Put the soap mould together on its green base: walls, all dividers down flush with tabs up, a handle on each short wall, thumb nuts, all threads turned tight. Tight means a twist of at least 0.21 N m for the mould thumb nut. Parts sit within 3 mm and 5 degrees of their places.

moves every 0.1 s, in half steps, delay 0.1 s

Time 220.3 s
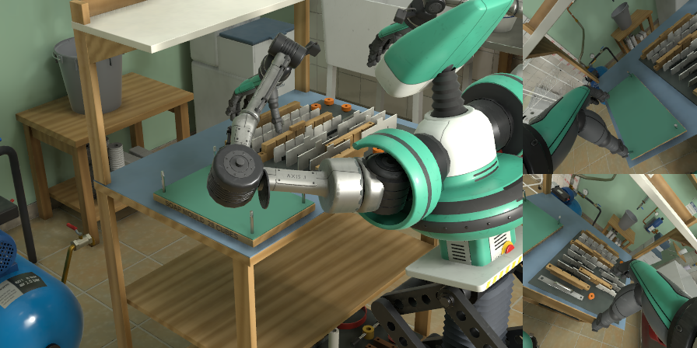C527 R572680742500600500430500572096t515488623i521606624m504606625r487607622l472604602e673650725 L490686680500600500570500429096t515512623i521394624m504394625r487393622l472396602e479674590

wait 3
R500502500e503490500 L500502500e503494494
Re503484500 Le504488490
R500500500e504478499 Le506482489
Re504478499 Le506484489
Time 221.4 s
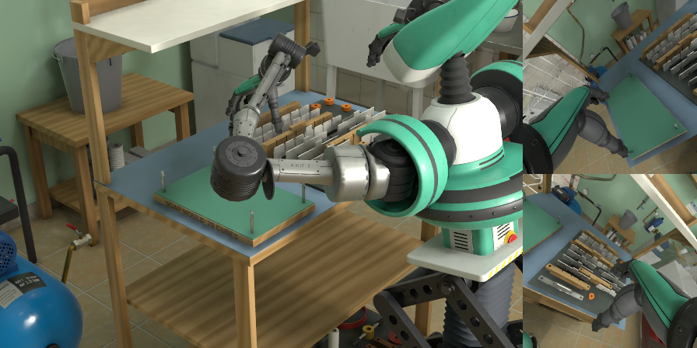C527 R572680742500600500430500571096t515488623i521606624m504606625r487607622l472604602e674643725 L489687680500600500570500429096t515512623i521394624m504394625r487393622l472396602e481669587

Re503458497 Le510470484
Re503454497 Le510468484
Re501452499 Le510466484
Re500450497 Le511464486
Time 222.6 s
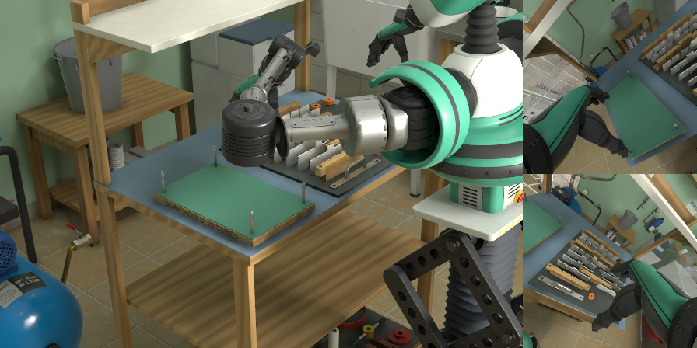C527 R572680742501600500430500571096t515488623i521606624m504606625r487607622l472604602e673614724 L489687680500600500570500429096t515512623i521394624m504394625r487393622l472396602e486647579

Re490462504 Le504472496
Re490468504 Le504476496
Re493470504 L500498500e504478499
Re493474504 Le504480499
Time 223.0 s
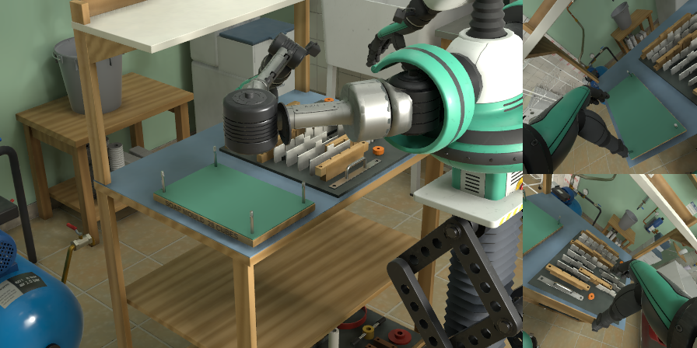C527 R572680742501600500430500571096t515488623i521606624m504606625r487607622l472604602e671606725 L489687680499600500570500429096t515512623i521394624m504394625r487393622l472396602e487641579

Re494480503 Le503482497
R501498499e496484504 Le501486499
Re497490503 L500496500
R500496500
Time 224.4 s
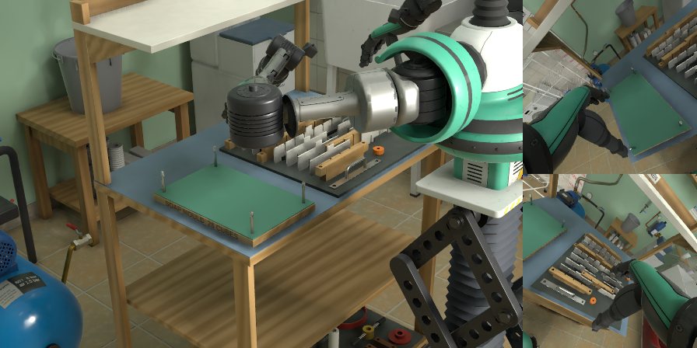C527 R566680740500600500426500567096t515488623i521606624m504606625r487607622l472604602e663600730 L486686674499600500574501433096t515512623i521394624m504394625r487393622l472396602e490637573

B508504567
B508505574
B508506578
B509506578
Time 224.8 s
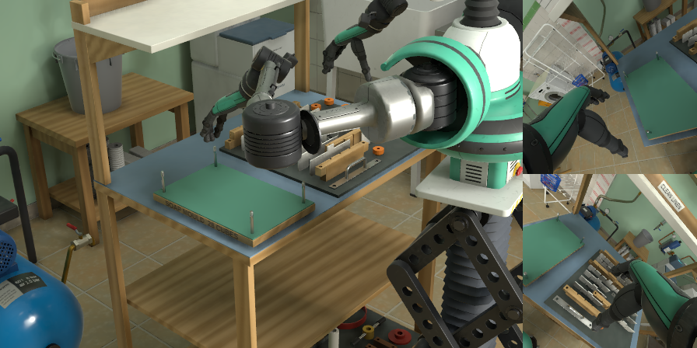C527 R541680732500600500415500553096t515488623i521606624m504606625r487607622l472604602e639600740 L476687653499600500585500448096t515512623i521394624m504394625r487393622l472396602e498637553

B509505575
L500500500 B508505569
B507504561
B505503550
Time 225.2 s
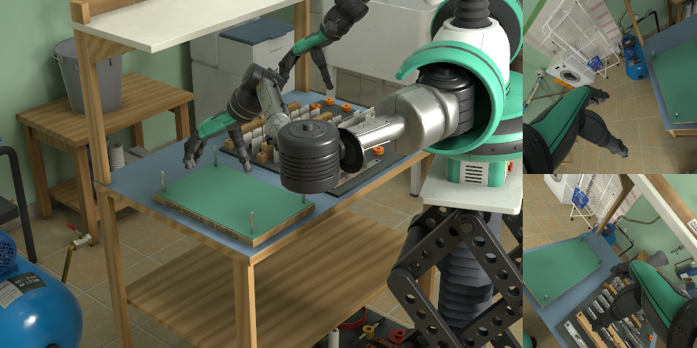C527 R516680717500600501406500533096t515488623i521606624m504606625r487607622l472604602e610600746 L469687625500600500594500467096t515512623i521394624m504394625r487393622l472396602e512637533

B504502538
B503502523
hold
hold
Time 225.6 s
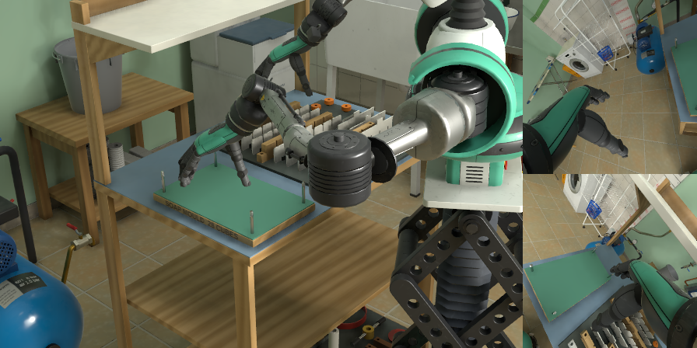C527 R504680707500600501402500522096t515488623i521606624m504606625r487607622l472604602e594600746 L468686610499600500598501478096t515512623i521394624m504394625r487393622l472396602e522637524

hold
hold
hold
Ri501500500r500487501l500497502
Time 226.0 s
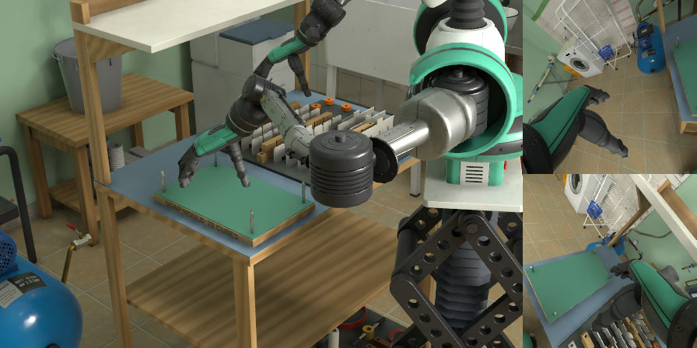C527 R504680707500600500402500522096t515488623i521606624m504606625r487607622l472604602e594600746 L468686610499600500598500478096t515512623i521394624m504394625r487393622l472396602e522637524

Ri502500500m501500500r500460494l502476507
Ri502500500m502500500r502440468l506444494
Rm502500500r503452451l507441464
Rr502479456l504465454
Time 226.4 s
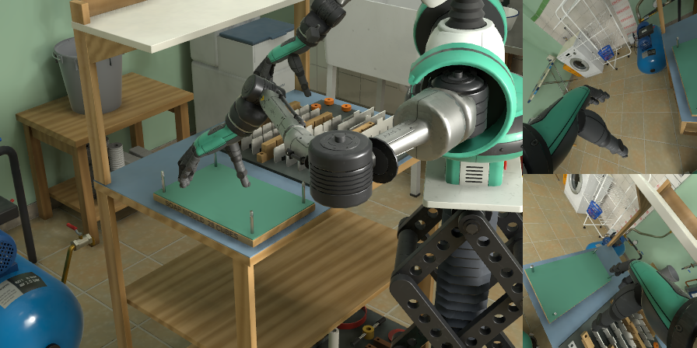C527 R504680707500600501402500522096t515488623i523605624m505606625r487561612l474573609e594600746 L468687610499600500598500478096t515512623i521394624m504394625r487393622l472396602e522637524

Rr501496477l501494469
Rl500501487
R500500500t500501500i500497501m500499500r500500497l501501495
R503510511500502500500t500506501i500490501m500493500 L499500484
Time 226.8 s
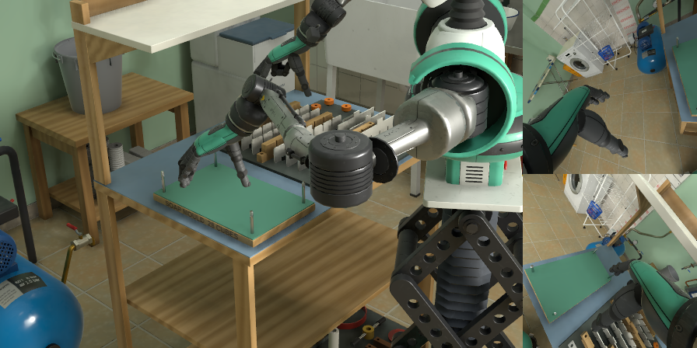C527 R504680707500600501402500522096t515488623i523606624m506606625r490540568l478539562e594600746 L468686610499600500598500478096t515512623i521394624m504394625r487393622l472396602e522637524

R504522527500506500500t500511501i500486501m500488500l500500499 L496500462
R506540548500510500500t500515501i501488500m500488500 L496500434
R509554565500512500500t500512500i501489500m500488500 L496498411
R511564576500514500500t500512500i500489500m500488500 L497498395
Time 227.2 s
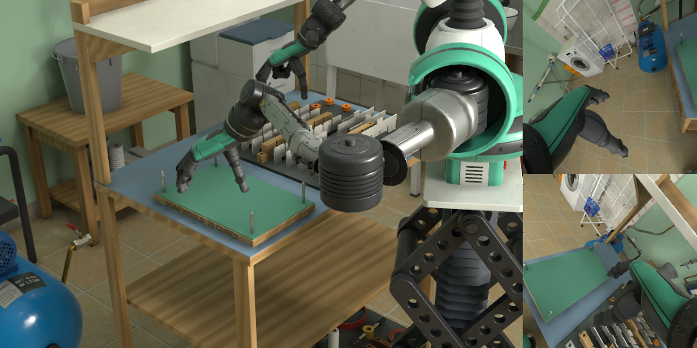C527 R505685712500600500403500526079t515499624i523591626m506595625r490540566l479539560e596604748 L467687603500600500598500478096t515512623i521394624m504394625r487393622l472396602e527637519

R512568582500516500500t500513500i500489500m500488500 L501498391
R512570582501518501500t500513500i500489500m500488500e521546516 L508500390
R512570582501518501500t500510500i500488500m500488500 L514500390
R512568585500518500500t500509500i500494500m500488500 L520498390
